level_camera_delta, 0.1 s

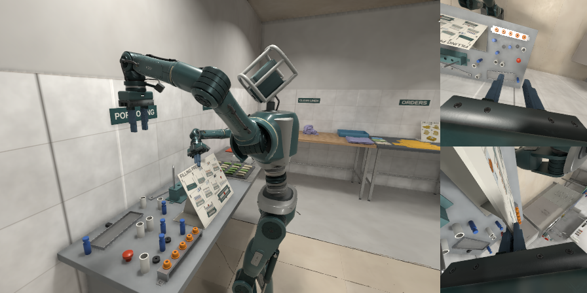R -121 392 1094, 12 68 -72, 80 -50 -34, 2. L -276 118 707, 0 100 0, -39 0 -92, 40. Base. Camera 638, 0 25 97, 100 -1 0

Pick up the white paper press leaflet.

R500498500500500500498 L500500500 B500500500
